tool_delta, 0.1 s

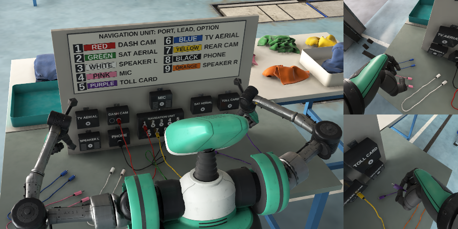R 319 1089 1508, -45 88 15, 82 34 46, 1, tips 18 35 106, 18 57 109, 7 45 63, -10 44 56, -22 42 51. L -356 1026 1238, 37 91 21, 88 -26 -40, 12, tips 17 -28 107, 17 -66 108, 6 -44 75, -10 -40 66, -22 -39 59. Base. Camera 1272, 2 57 82, 100 -3 0

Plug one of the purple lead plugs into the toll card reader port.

R516505486500508521499t500511494i503487492m500501499r500500499l500500500 L500500500500500500499t500500500i499499500m500500500r500500500l500499500 B500500500
